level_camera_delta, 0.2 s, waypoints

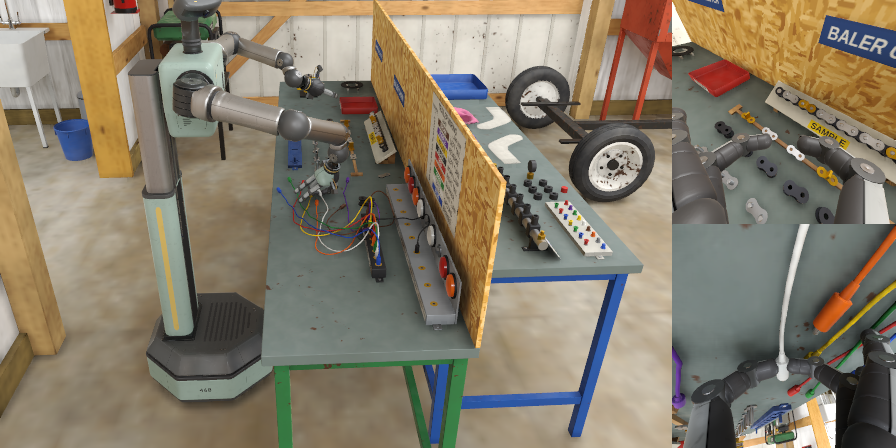R -60 1048 2085, -31 89 35, -88 -12 -46, 7, tips 0 -14 129, 23 88 140, 0 10 131, -23 90 139. L -13 830 2644, 70 47 54, 61 -1 -79, 25, tips 0 23 129, 23 -102 129, 0 -20 131, -23 -103 129. Base. Camera 1057, 0 49 87, 100 0 0

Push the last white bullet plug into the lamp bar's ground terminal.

R498504498502500498517t500491501i500511491m500511500r500511492 L500500500500500500501t500500500i500500500m500500500r500500500
